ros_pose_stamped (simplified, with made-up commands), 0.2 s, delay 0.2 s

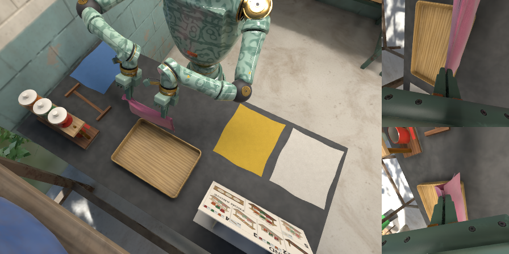R 533 -102 205, 42 0 -91, -91 1 -42, 2. L 536 80 205, 43 0 -90, -90 0 -43, 2. Base. Camera 829 392 1035, -33 -21 -92, -49 87 -2
right_pose: {position: {x: 0.5327, y: -0.1019, z: 0.2048}, orientation: {x: -0.688, y: 0.693, z: -0.151, w: 0.152}}
right_gripper: {position: 0.0023}
left_pose: {position: {x: 0.5361, y: 0.0797, z: 0.2053}, orientation: {x: -0.689, y: 0.691, z: -0.154, w: 0.156}}
left_gripper: {position: 0.0023}
base: {forward: 0.0000, left: 0.0000, turn_left: 0.000}

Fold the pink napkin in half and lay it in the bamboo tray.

right_pose: {position: {x: 0.5941, y: -0.0598, z: 0.2025}, orientation: {x: -0.673, y: 0.679, z: -0.206, w: 0.209}}
right_gripper: {position: 0.0002}
left_pose: {position: {x: 0.5973, y: 0.1223, z: 0.2035}, orientation: {x: -0.674, y: 0.677, z: -0.209, w: 0.209}}
left_gripper: {position: 0.0005}
